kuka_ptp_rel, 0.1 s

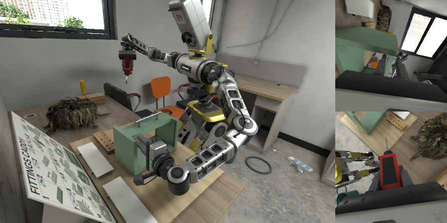R joints 80 79 -55 110 -61 89 -38, 384 -282 300, 13 53 -84, 96 -27 -2, 42. L joints 30 63 -36 63 161 -85 -13, 461 345 168, 25 -97 0, 0 0 100, 26. Torso joints 355. Base. Camera 587 832 533, -38 -82 -43, -92 39 6

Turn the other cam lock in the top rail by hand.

R: GRIP(31.9)
L: PTP_REL {A1 0.25, A2 -0.38, A3 -0.13, A4 0.48, A5 -0.33, A6 0.52, A7 0.25}
